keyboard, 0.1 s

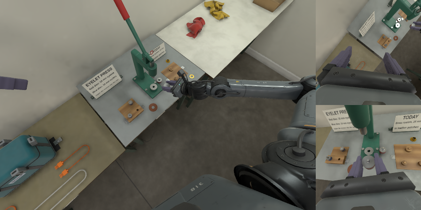R 50 600 352, -66 59 46, 57 0 82, 35. L -416 279 183, 13 91 40, 95 -1 -30, 94. Base. Camera 749, 0 93 36, 100 0 0

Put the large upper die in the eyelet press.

R> a7 w5 x35
